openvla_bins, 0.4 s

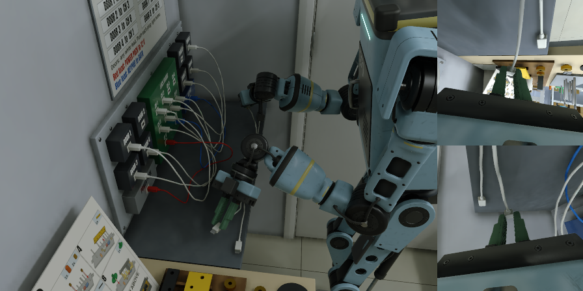R 110 -154 1488, -20 18 96, -95 22 -23, 15. L 3 195 1012, -43 90 -5, 78 34 -53, 15. Base. Camera 1630, -5 -81 -59

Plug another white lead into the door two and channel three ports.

106 115 74 125 83 95 1 115 76 114 126 170 166 0 128 128 128
